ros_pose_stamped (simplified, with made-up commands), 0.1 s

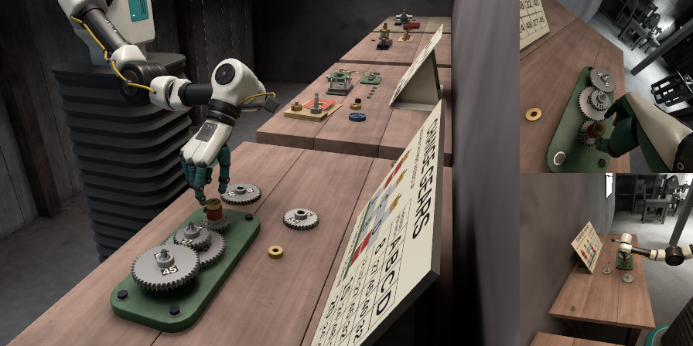R 531 -471 966, 0 1 -100, -26 -97 -1, 24, tips 15 20 124, 15 74 126, 6 43 74, -10 41 66, -22 39 59. Base. Camera 890 -1098 1354, -34 83 -44, 93 37 -3
pose: {position: {x: 0.5311, y: -0.4711, z: 0.9657}, orientation: {x: -0.991, y: 0.132, z: -0.002, w: 0.004}}
gripper: {position: 0.0242}
thumb: {thumb_x: 0.0148, thumb_y: 0.0195, thumb_z: 0.1243}
index: {index_x: 0.0148, index_y: 0.0740, index_z: 0.1257}
middle: {middle_x: 0.0063, middle_y: 0.0434, middle_z: 0.0738}
ring: {ring_x: -0.0099, ring_y: 0.0406, ring_z: 0.0660}
little: {little_x: -0.0216, little_y: 0.0393, little_z: 0.0593}
base: {forward: 0.0000, left: 0.0000, turn_left: 0.000}

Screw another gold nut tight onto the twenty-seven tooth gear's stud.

pose: {position: {x: 0.5310, y: -0.4713, z: 0.9697}, orientation: {x: -0.996, y: 0.093, z: -0.001, w: 0.005}}
thumb: {thumb_x: 0.0149, thumb_y: 0.0196, thumb_z: 0.1243}
index: {index_x: 0.0146, index_y: 0.0737, index_z: 0.1257}
middle: {middle_x: 0.0063, middle_y: 0.0435, middle_z: 0.0741}
ring: {ring_x: -0.0099, ring_y: 0.0406, ring_z: 0.0655}
little: {little_x: -0.0214, little_y: 0.0393, little_z: 0.0593}
base: {forward: 0.0001, left: -0.0001, turn_left: 0.000}
